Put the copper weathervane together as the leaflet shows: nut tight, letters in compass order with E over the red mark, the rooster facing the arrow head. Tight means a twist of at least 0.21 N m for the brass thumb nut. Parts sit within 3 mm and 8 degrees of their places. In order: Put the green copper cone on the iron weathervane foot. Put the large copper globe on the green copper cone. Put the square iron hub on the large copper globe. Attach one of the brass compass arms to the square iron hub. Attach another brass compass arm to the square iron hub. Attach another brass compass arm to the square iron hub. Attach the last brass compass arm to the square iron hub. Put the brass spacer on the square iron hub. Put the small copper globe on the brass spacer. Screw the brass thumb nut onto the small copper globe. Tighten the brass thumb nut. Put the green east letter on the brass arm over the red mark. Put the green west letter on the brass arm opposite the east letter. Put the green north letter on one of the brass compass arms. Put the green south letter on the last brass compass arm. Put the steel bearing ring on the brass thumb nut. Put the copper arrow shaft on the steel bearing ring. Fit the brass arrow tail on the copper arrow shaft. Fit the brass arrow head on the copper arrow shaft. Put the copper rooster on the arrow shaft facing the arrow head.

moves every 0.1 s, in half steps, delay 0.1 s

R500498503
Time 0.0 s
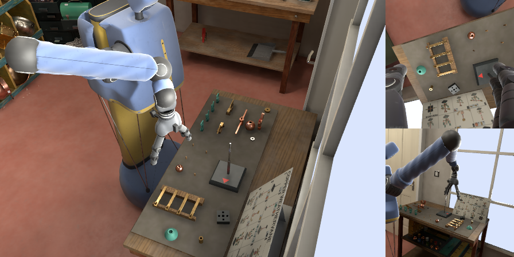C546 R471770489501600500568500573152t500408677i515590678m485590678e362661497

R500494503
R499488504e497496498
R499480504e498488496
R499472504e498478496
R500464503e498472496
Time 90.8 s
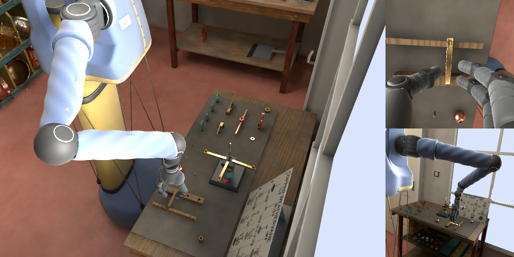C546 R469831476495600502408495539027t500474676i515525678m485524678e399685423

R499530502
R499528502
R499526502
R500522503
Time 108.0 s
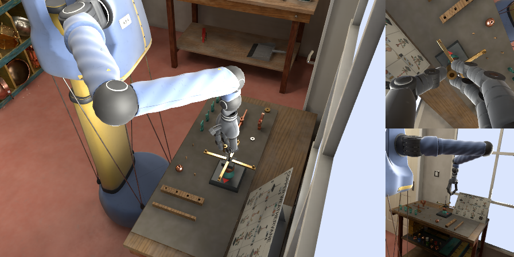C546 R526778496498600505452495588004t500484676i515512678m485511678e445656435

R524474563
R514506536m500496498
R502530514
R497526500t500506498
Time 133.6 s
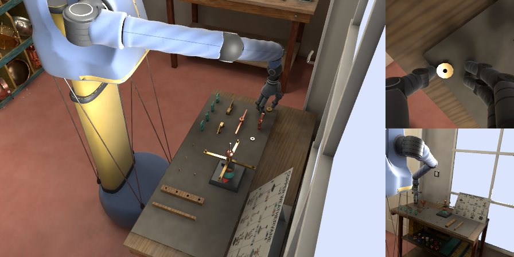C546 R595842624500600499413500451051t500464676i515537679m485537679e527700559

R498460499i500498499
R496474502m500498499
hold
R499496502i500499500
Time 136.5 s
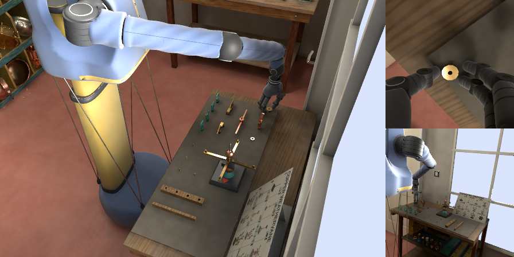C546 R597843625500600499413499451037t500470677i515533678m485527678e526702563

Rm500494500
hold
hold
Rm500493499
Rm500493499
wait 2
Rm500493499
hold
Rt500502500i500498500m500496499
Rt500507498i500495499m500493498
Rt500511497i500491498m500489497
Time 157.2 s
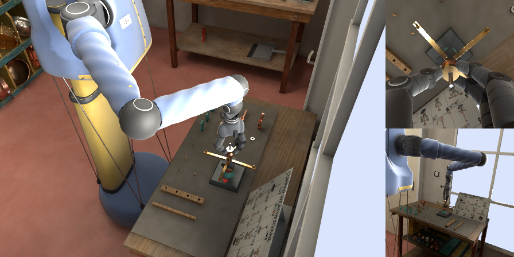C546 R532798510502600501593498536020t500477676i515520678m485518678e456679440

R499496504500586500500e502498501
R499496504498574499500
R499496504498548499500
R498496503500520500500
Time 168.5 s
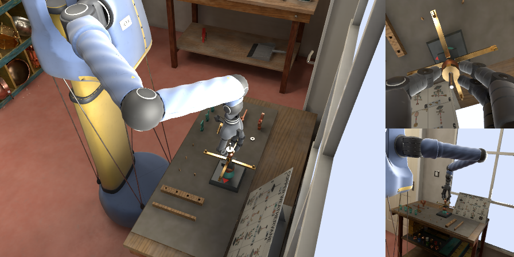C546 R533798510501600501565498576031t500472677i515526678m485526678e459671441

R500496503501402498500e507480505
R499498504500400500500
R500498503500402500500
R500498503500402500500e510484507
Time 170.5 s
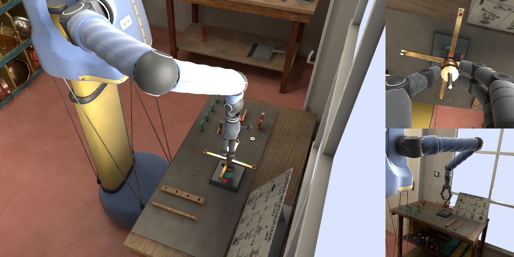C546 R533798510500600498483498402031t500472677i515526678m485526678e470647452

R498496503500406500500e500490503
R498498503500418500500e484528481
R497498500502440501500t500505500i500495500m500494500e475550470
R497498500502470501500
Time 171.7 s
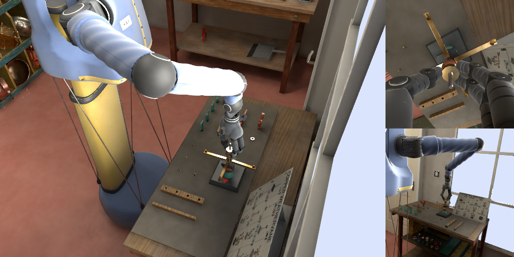C546 R532798511501600499559498419020t500477676i515520678m485519678e469649450

R499496502500556500500m500487495
R500498503500578500500t500519493i500486495m500486495
R500496503498592499500t500521492i500484494m500484494
R500496503498598499500t500523490i500482493m500482493e495524494
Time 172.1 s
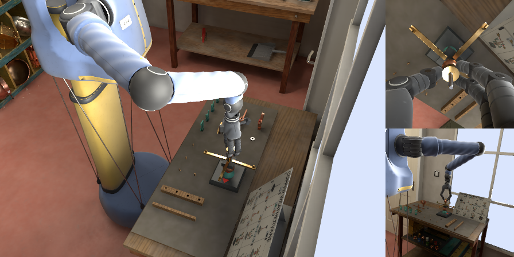C546 R533798511501600499517498401020t500477676i515520678m485519678e466657447

R500496503499600502500t500524490
R502496501499600502500e496520495
R500496500498600499500
R499496502498600499500
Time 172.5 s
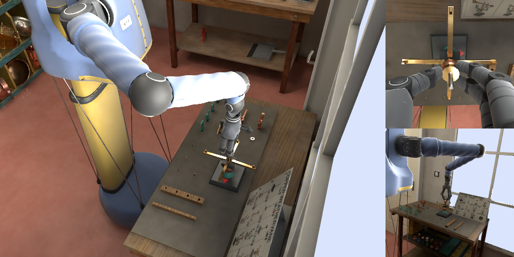C546 R533798511499600499446498416020t500477676i515520678m485519678e465661446

R500496500499600502500e493518493
R500496500499600502500
R499496502497596500500
R497496500497594500500e495506497
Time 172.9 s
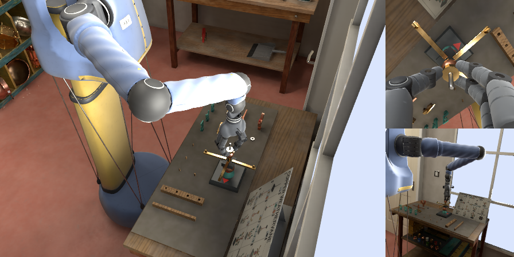C546 R533798511498600500404498474020t500477676i515520678m485519678e464666444

R497496500498596499500
R499496502500598500500e490510493
R497496500500600500500
R497496500499600502500
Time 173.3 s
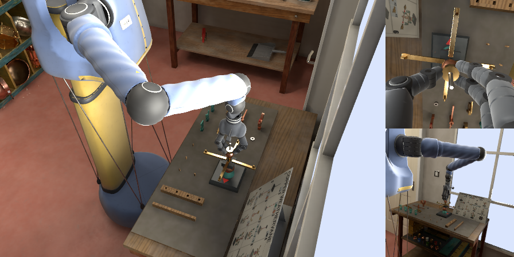C546 R533798510499600501410498543020t500477676i515520678m485519678e462668443

R497496500499590502500
R497496500499576502500
R498496503500550500500
R498496503500522500500e497498500
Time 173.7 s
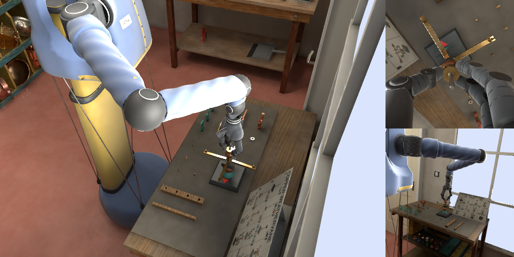C546 R533798510499600502451498587019t500478676i515520678m485520678e460672442

hold
Rm500480492
hold
R498496503500514500500
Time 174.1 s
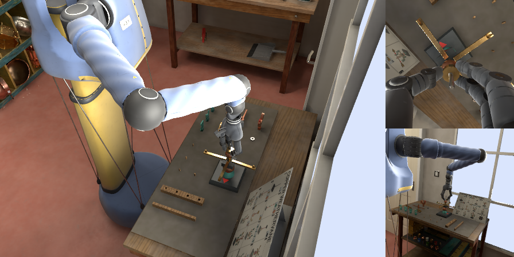C546 R533798510499600502455498589019t500478676i515520678m485520678e460672442

R498496503500534500500
R498496503498558499500
R498496503497578500500
R498496503499588502500
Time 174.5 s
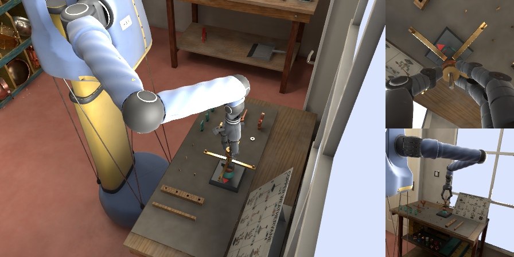C546 R533798510500600502477498597019t500478676i515519678m485520678e459673441

R498496503500592500500e492512494
R498496503500582500500
R498494503500566500500
R499496504500544500500
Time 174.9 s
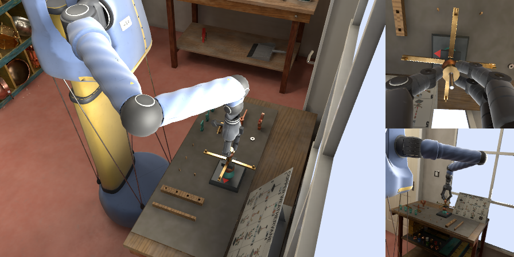C546 R533798510501600502543498590019t500478676i515519678m485519678e458676440

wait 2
Rt500522491i500484494m500482493
Rt500511496i500492497m500491497
Rt500499500i500501500m500501500
Rt500498500i500502500m500502500
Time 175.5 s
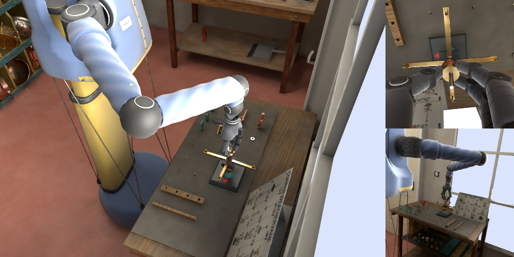C546 R533798510501600502554498584019t500477676i515519678m485519678e457677440

Rt500498500i500503500m500503500
Rt500498500i500504500m500504500
Rt500496500i500506500m500507500
Rt500495500i500506500
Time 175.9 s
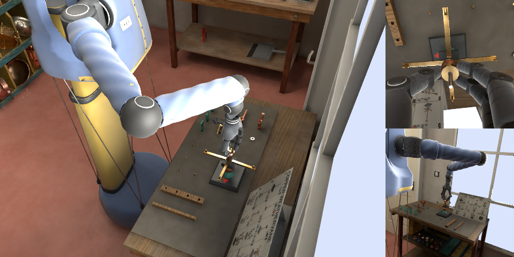C546 R533798510501600502555498584026t500474677i515523678m485522678e457677440

Rt500497500i500504500m500504500
Rt500499500
R499496502t500501500
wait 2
R498494503
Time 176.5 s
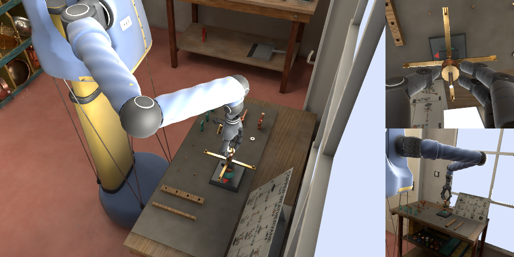C546 R533798510501600502555498584035t500470677i515528678m485528678e457677440

R498472503
R498448503t500504500i500497500m500497500
R497422508500496500500t500506498i500496499m500496499e500424503
R493414520500490500500t500503500i500497500m500497500e505410506
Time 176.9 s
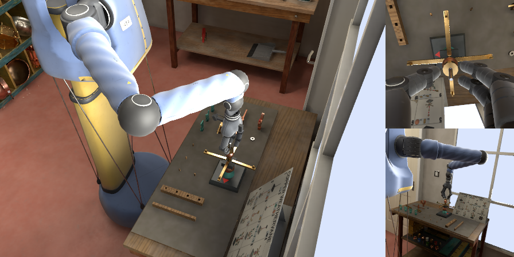C546 R532791510501600502555498584032t500472677i515527678m485527678e456675439

R484450555499468502500t500506498i500496499m500495499e528428520
R469502586500448503500t500512496i500491497m500490497e549468532
R467528599500438503500t500499501i500500501m500500501e558498536
R465532598502436501500t500495502m500503501e556514535
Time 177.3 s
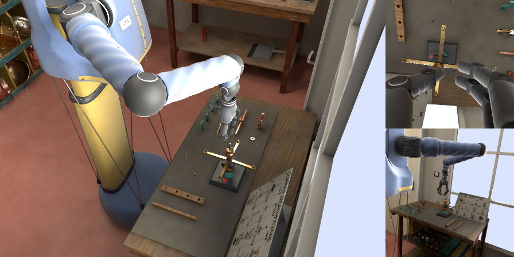C546 R528784523500600502530498595016t500481674i515520676m485519676e462660444

R464536600503436502500e558520536
R462536600503438502500e560524540
R462536600503438502500i500501500e562526544
R463534601504438501500e563524549
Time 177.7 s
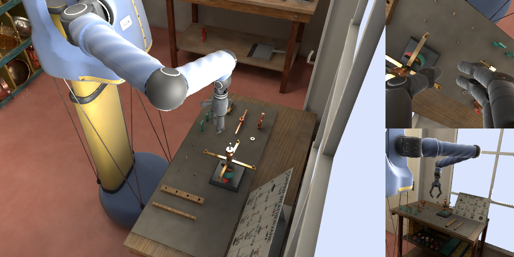C546 R520793543498600502483498599027t500474677i515524678m485524678e476663453

R465534602504438501500e564528552
R466536601504438501500e561544555
R464534600504438501500e557556555
R463536598504438501500e558552560
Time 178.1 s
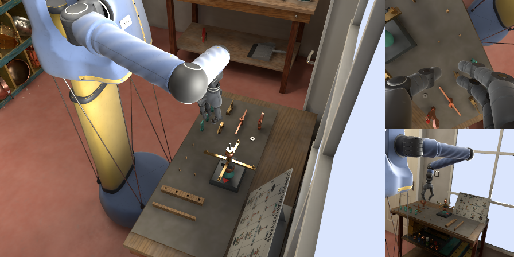C546 R512801564495600503441495580028t500474677i515525678m485524678e491669466

R465540595504440501500
R467552589504444501500
R477562572504456501500
R483572549503470500500e525560542
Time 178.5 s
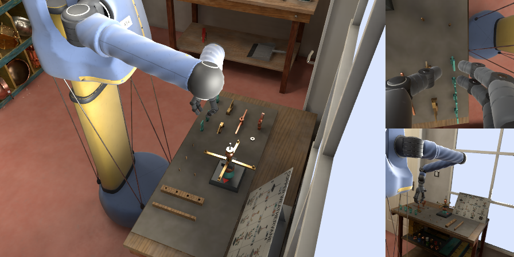C546 R505811584493600503412493548028t500474677i515525678m485524678e504679482

R489564526503484500500e507550517
R493548510e498538506
R498526503501500498500
R499506502
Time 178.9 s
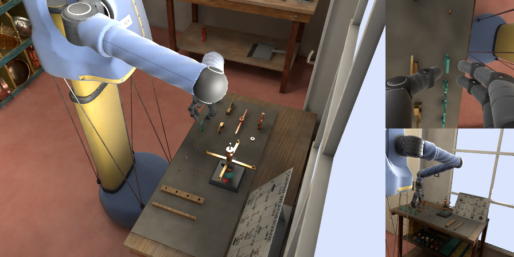C546 R503824588493600503408492538028t500474677i515525678m485524678e507690489

hold
hold
R499516504
R499536504498500499500
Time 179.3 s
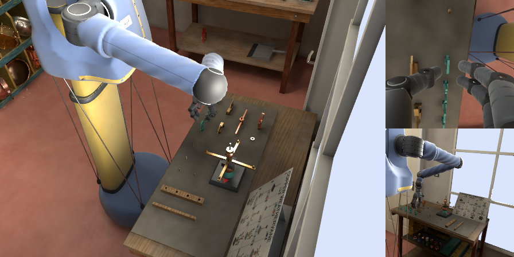C546 R503824588493600504408492538028t500474677i515525678m485524678e507691489

R499540504
R500532503
R498518503
hold
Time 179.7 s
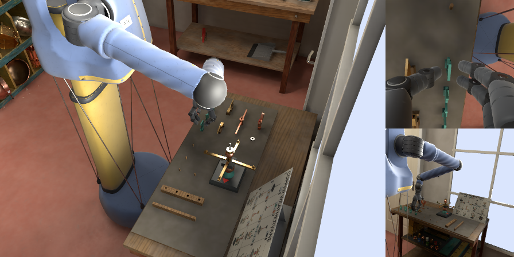C546 R503833588493600503408493538028t500474677i515525678m485524678e507697491

hold
Rt500504500i500495500m500496500
Rt500505500m500495500
Rt500505500i500495500
Rt500505500i500495500m500495500
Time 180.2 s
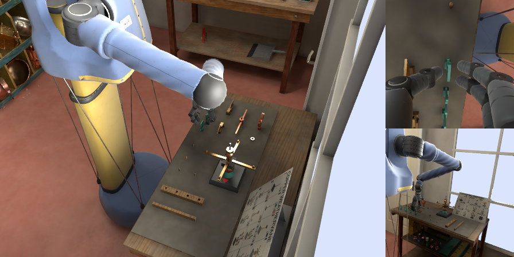C546 R503833588494600503408493538022t500477677i515522678m485522678e507698491

Rt500505500i500495500m500495500
Rt500505500i500495500m500495500
Rt500505500i500494500m500495500
Rt500505500i500495500m500495500
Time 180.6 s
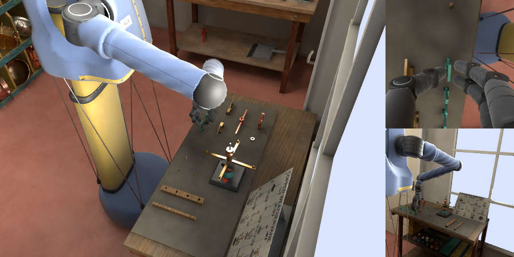C546 R503833588494600503408493538011t500483677i515516678m485516678e507698491

Rt500505500i500494500m500495500
Rt500505500i500494500m500495500
Rt500500499i500499500m500498500
Rt500509496i500493497m500494497
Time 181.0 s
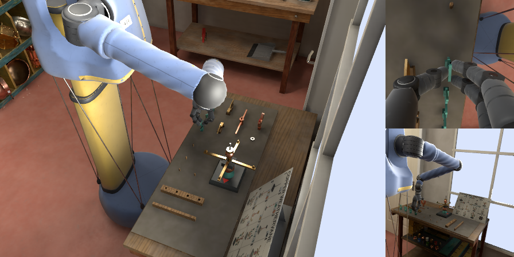C546 R503833588494600503408493538002t500487677i515511679m485512679e507698491

Rt500518491i500487493m500487494
Rt500525487i500482490m500483491
Rt500523488i500482491m500483492
Rm500482492
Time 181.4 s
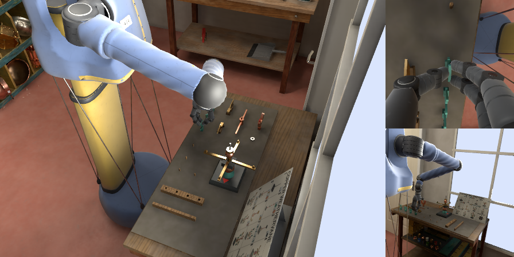C546 R503833588494600503408493538000t500489676i515510678m485510678e507698491

hold
hold
R499478502
R500456500
R502440487e493450475
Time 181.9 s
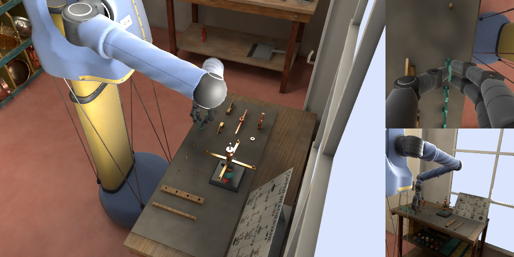C546 R503830588494600503408493538000t500489676i515510678m485510678e507697490

R503436468500500500500e480446459
R509442438e459444430
R513452416502502501500e443446418
R515456405502502501500
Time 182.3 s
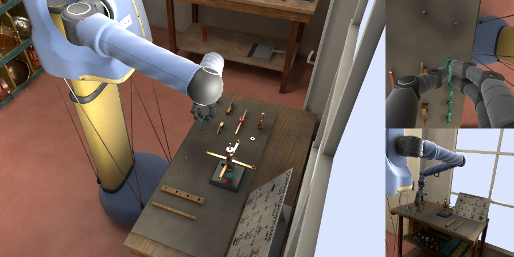C546 R505818579494600503408493538000t500489676i515510678m485510678e503686482

R516454404503502500500
R517454407
R516454408500502500500
R516454408500502500500e422456433
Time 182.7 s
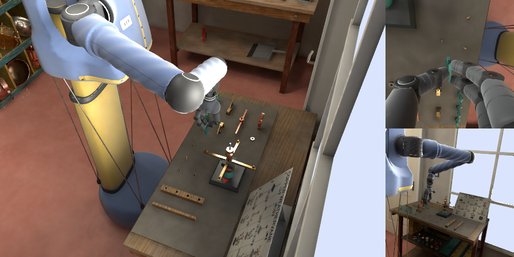C546 R509809558495600506408493539000t500489676i515510678m485510678e488676463

R515456405e420458437
R518456405500502500500e419462441
R517456407500502500500e420466446
R515454405502502501500e421464452
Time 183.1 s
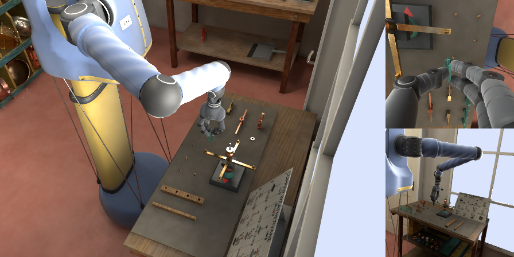C546 R513799537495600507409493541000t500489676i515510678m485510678e472667450

R515454405
R518454408500502500500
R517456409500502500500
R517454407500502500500
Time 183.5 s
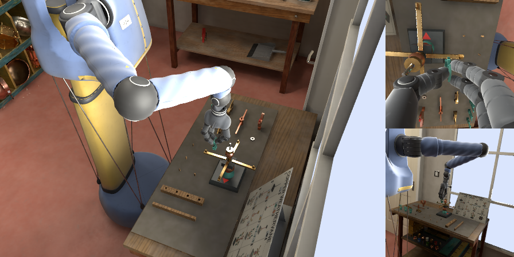C546 R517790516495600508409492542000t500489676i515510678m485510678e456660440

R515454405500502500500e440476477
R515460405500502500500e445478481
R516472411500502500500e455492483
R511516439500502500500e478512489
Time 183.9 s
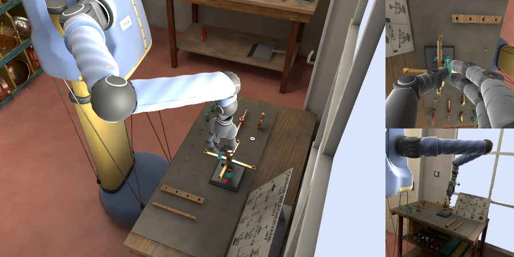C546 R521782495495599510410491543000t500489676i515510678m485510678e442655434

R506556470
R500566493
R500546503
R498524506
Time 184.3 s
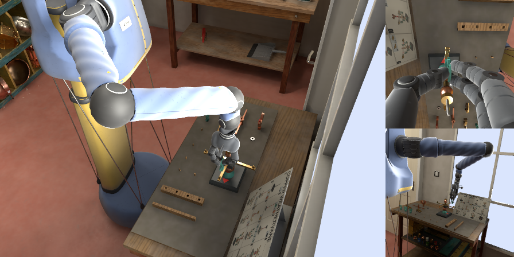C546 R523792489495599510410491543000t500489676i515510678m485510678e441659433

hold
hold
hold
R493500493500498500500
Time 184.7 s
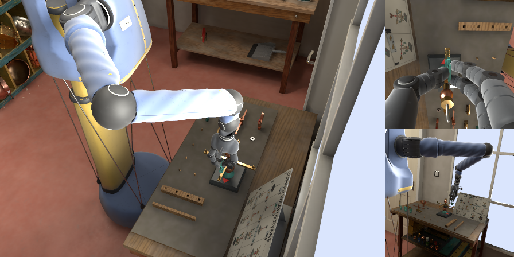C546 R523794489495599509410491543000t500489676i515510678m485510678e442661433

R489502485
R485504482503496500500
R485504482
R491504489500498500500
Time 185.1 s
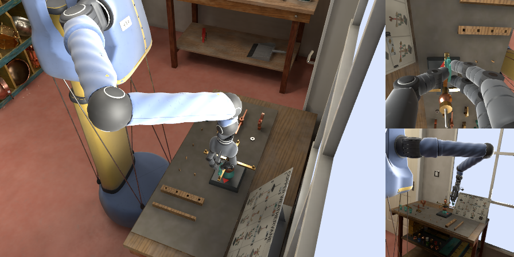C546 R521795485495599511409491541000t500489676i515510678m485510678e439662432

R497504498
R499506502
R498506503
R498506503
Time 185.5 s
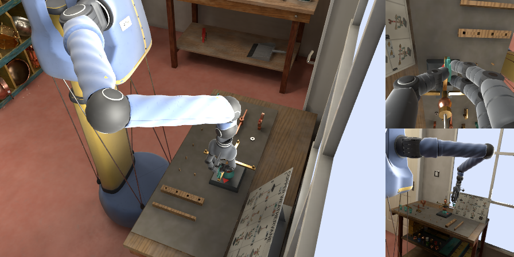C546 R520797484495599510409491541000t500489676i515510678m485510678e438663432

R498506503e506502502
R498504503
hold
hold
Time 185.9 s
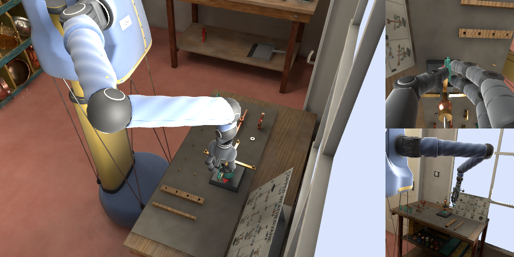C546 R520799484495599510409491541000t500489676i515510678m485510678e439663432

hold
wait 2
R499500504
R499506504
R499508504
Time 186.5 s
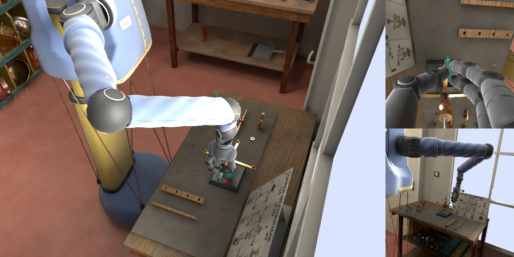C546 R520799484495599510409491541000t500489676i515510678m485510678e439663432

R499506502
R499502502i500483493m500482491
hold
hold
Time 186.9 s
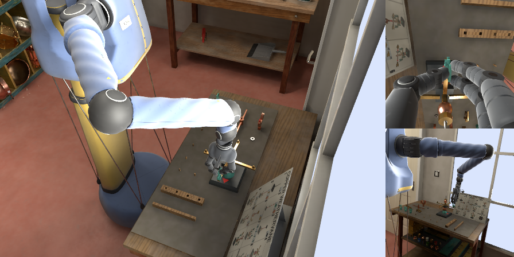C546 R520801484495599510409491541000t500489676i515510678m485510678e439664432

Rt500511495i500491496m500490496
Rt500501500i500499500m500500501
Rt500499500i500501500m500502500
Rt500498500i500503500m500503500
Rt500497499i500504499m500504499
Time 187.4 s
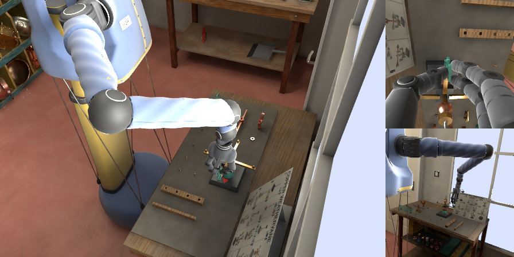C546 R520801484495599510409491541002t500487676i515511678m485512679e439664432

Rt500492500i500509500m500508500
Rt500488500i500511500m500510500
Rt500491500
Rt500495500i500505500
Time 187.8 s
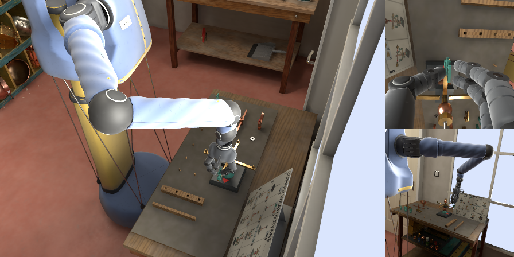C546 R520801484495599510409491541016t500480676i515519678m485519678e439664432

hold
hold
hold
R499474504
R498450506t500499500i500501500m500501500
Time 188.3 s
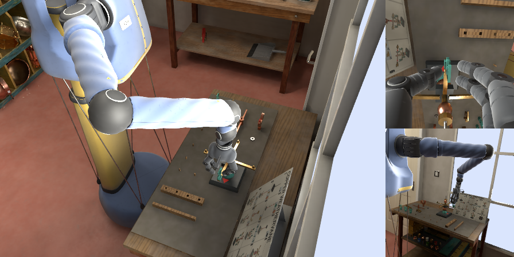C546 R520801484495599510409491541026t500475676i515523678m485523678e439664432

R494430515
R487432532e490470500
R479462561m500501500e508482506
R471502587499500502500
